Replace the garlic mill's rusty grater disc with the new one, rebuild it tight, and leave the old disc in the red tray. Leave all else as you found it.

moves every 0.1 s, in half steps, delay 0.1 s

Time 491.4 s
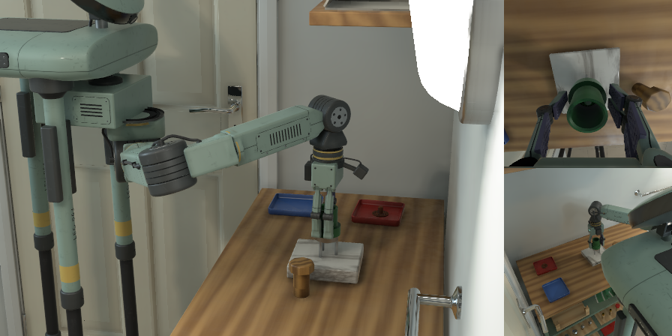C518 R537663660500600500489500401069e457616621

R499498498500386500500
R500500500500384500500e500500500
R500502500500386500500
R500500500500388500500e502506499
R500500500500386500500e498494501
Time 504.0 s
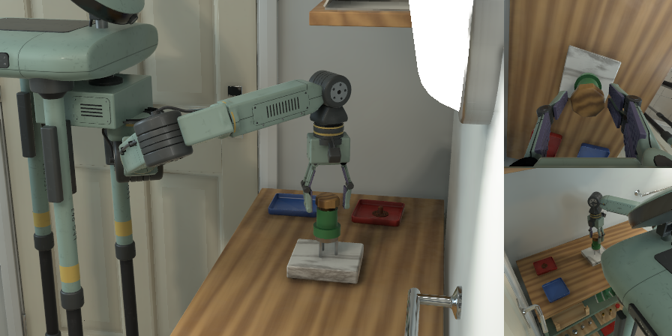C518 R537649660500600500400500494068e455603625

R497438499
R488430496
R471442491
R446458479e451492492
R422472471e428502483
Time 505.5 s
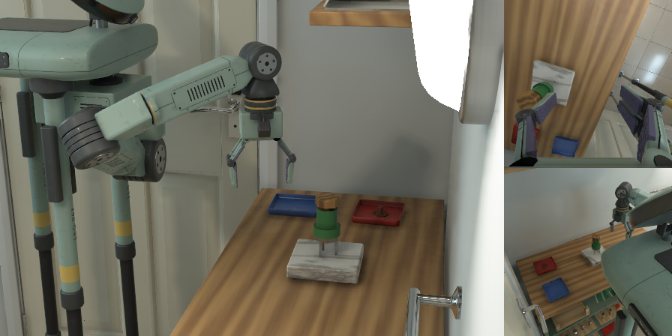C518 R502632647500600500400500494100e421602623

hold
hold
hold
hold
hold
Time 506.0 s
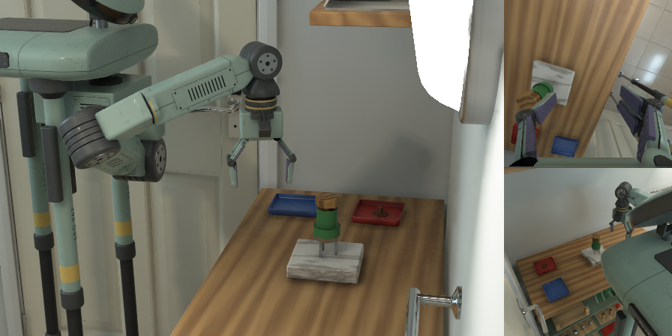C518 R502632647500600500400500494100e421602623

hold
hold
hold
hold
hold
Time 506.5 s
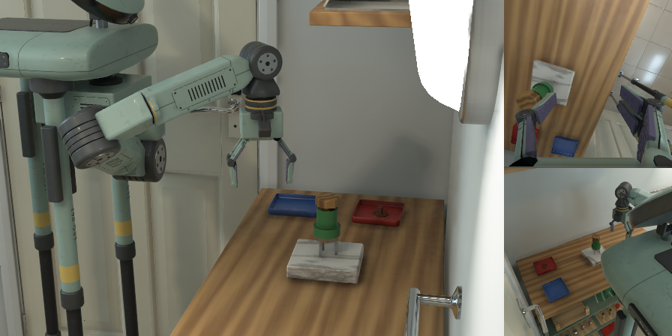C518 R502632647500600500400500494100e421602623

done
